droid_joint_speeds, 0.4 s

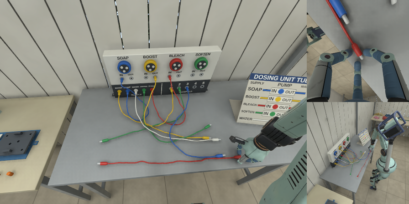R joints 42 22 134 17 18 3, 236 -237 19, 1 -1 -100, 49 -87 1, 30, tips 0 -23 147, 21 11 147, -19 10 146. Torso joints 278. Base. Head -6 49. Camera 50 202 676, 66 -7 -75, -10 -99 0

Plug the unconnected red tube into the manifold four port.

[-0.12, -0.24, 0.08, -0.15, 0.14, 0.27, 0.79, 0.000, 0.000, 0.000, 0.000, 0.000, 0.000, 0.000, 0.000, 0.000, 0.000, 0.000, 0.000, 0.000, 0.00, 0.00]
